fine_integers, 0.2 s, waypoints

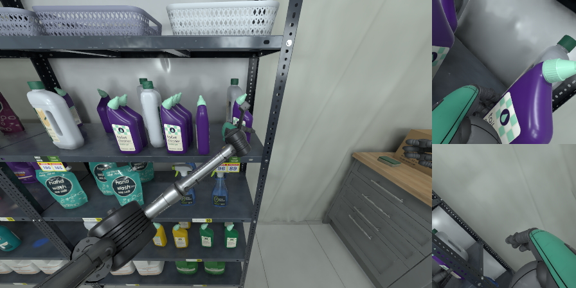R 331 -395 150, 56 79 -25, 82 -58 1, 96, tips 16 -18 120, 21 110 122, 4 111 123, -12 112 119, -28 109 99. L 672 -98 76, 74 -61 -26, -64 -77 0, 88, tips 15 7 124, 21 -98 126, 4 -95 125, -12 -94 122, -28 -93 108. Base. Camera 93 1 299, 89 1 -46, 1 -100 0
33123,-39533,14983,-18797,-9835,-14632,9600,1558,-1762,11999,2106,11049,12226,388,11140,12274,-1206,11192,11920,-2783,10900,9878,67249,-9788,7623,20849,-7460,15927,8776,1451,663,12428,2118,-9762,12568,400,-9464,12521,-1249,-9404,12158,-2780,-9283,10778,0,0,0

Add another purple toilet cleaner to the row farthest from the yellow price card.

33126,-39548,14994,-18797,-9838,-14633,9600,1564,-1761,11999,2124,11313,12023,393,11142,12270,-1201,11207,11915,-2835,10959,9872,67251,-9754,7651,20856,-7438,15903,5029,1547,-2362,12728,2066,-8120,12715,399,-9069,12575,-1251,-9131,12155,-2785,-9364,10732,0,-9,0
